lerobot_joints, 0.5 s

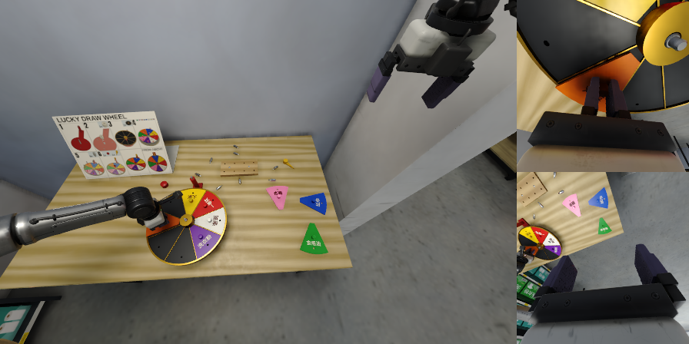R joints 127 29 -111 72 -59 98 -140, 582 -201 546, 0 0 -100, 0 -100 0, 94. L joints 70 75 -105 115 68 -65 -2, 372 420 75, -1 5 -100, -74 -68 -3, 15. Torso joints 420. Base. Head 11 56. Camera 230 13 737, 55 10 -83, 18 -98 0
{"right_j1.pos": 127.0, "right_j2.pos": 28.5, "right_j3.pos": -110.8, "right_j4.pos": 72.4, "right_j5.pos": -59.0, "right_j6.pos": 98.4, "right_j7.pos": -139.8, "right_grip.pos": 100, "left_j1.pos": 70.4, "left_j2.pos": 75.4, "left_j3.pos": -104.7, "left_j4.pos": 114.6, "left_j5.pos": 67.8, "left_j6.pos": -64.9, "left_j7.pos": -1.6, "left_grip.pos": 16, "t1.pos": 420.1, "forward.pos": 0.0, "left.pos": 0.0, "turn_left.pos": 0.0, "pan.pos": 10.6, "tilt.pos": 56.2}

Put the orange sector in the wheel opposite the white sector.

{"right_j1.pos": 127.0, "right_j2.pos": 28.5, "right_j3.pos": -110.8, "right_j4.pos": 72.3, "right_j5.pos": -59.1, "right_j6.pos": 98.4, "right_j7.pos": -139.8, "right_grip.pos": 100, "left_j1.pos": 69.4, "left_j2.pos": 74.9, "left_j3.pos": -104.6, "left_j4.pos": 113.7, "left_j5.pos": 68.5, "left_j6.pos": -62.5, "left_j7.pos": -2.1, "left_grip.pos": 10, "t1.pos": 420.1, "forward.pos": -0.1, "left.pos": -0.2, "turn_left.pos": 0.0, "pan.pos": 10.6, "tilt.pos": 56.2}
